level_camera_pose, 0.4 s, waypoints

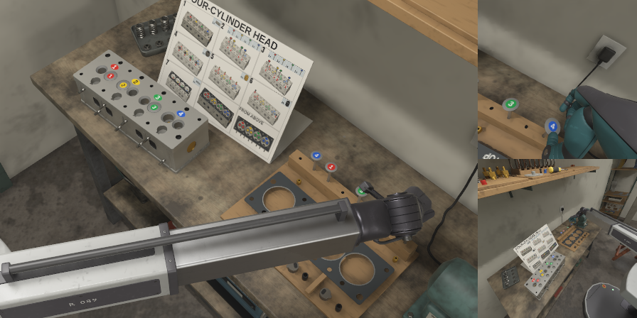R 349 1149 672, -13 98 16, 76 0 65, 22, tips 16 19 106, 17 77 105, 6 36 86, -9 31 78, -18 33 70. Base. Camera 1274, 0 81 58, 100 0 0
R587787418487598516576500565022t500500500i500500500m500500500r500500500l500500500 B500500500

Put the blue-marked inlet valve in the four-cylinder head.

R588788418487598516577500564022
